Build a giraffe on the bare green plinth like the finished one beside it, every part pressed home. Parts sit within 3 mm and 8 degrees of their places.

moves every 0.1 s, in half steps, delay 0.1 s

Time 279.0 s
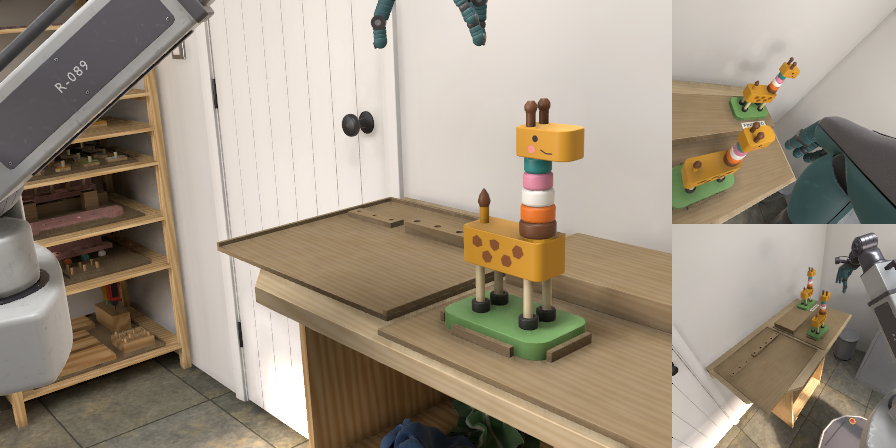C516 R528513479499600500596501471093t515490622i522603619m504605623r488606619l472601599e481477481

done
